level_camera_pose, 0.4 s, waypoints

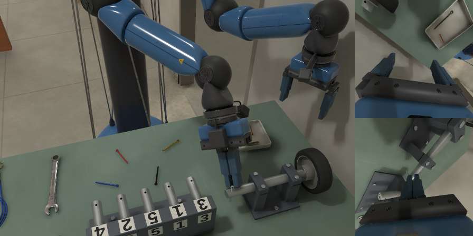R 112 572 432, 19 76 -62, 86 -44 -27, 6. L 307 544 643, 0 100 -3, -72 2 69, 94. Camera 661, -1 68 74, 100 1 0
R528643358519576438586456473006 L577636411500600497428502569094

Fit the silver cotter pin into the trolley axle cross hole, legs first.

R528645358519576438586456473000
